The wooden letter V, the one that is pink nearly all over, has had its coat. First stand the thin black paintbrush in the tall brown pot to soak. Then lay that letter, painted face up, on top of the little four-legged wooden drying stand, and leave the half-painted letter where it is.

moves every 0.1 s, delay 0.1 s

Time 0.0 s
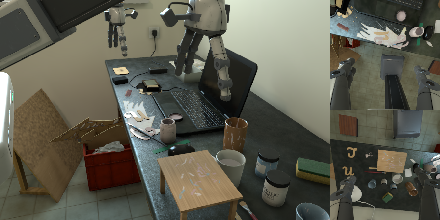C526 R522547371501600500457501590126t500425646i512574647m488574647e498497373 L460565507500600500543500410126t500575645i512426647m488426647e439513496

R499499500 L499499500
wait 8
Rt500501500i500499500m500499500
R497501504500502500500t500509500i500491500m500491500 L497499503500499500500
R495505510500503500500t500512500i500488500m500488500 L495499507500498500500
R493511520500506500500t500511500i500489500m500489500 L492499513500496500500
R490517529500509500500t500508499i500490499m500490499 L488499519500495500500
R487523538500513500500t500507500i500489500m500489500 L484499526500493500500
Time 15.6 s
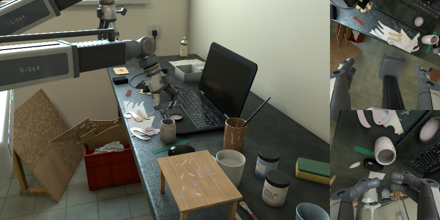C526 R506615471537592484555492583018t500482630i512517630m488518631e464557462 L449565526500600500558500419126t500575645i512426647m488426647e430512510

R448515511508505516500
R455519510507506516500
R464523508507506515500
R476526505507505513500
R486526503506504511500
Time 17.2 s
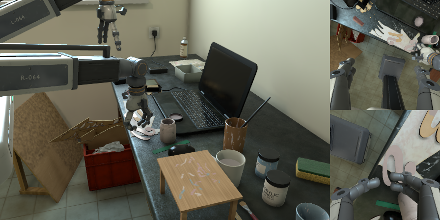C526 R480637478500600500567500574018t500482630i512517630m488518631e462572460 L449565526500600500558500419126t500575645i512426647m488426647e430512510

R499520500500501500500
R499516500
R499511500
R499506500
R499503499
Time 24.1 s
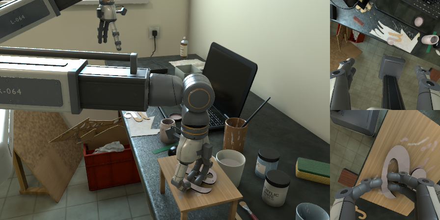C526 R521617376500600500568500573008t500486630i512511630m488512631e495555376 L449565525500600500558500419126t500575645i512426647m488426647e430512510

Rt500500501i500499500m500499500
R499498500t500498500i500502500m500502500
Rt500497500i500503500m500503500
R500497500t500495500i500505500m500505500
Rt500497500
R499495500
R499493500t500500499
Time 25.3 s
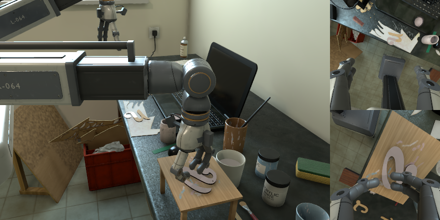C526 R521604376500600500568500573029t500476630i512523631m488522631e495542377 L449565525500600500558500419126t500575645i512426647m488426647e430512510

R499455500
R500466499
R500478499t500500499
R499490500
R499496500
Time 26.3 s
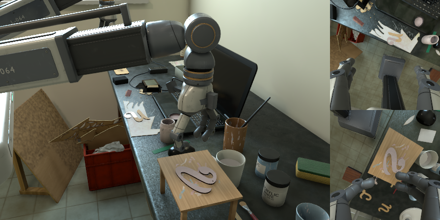C526 R521587376500600500568500573039t500471629i512528631m488528631e495530376 L449565525500600500558500419126t500575645i512426647m488426647e430512510

hold
hold
hold
hold
hold
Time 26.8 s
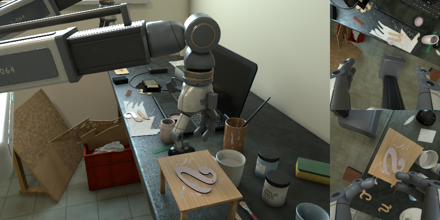C526 R521587376500600500568500573039t500471629i512528631m488528631e495530376 L449565525500600500558500419126t500575645i512426647m488426647e430512510

done
